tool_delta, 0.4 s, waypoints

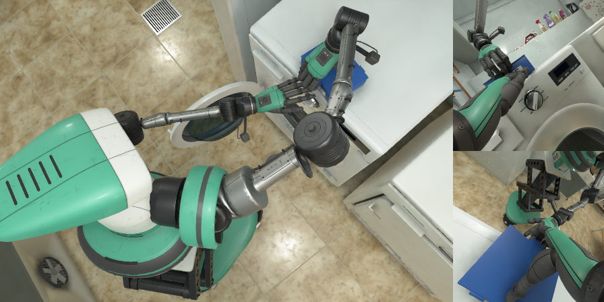R 151 1004 448, 18 97 13, -78 23 -58, 96, tips 23 -31 114, 23 81 105, 5 84 111, -13 79 106, -32 101 104. L 60 1112 398, 68 72 14, -71 69 -14, 28, tips 56 -104 74, 27 -141 100, 4 -153 102, -18 -145 97, -40 -123 85. Camera 1904, -14 97 22, 99 15 0

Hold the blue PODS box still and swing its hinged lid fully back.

R501504502492499500500t493499499i500499500m500501500r500499500l505501499 L495498505497504502499t500500500i500498497m500500499r500500500l500501501
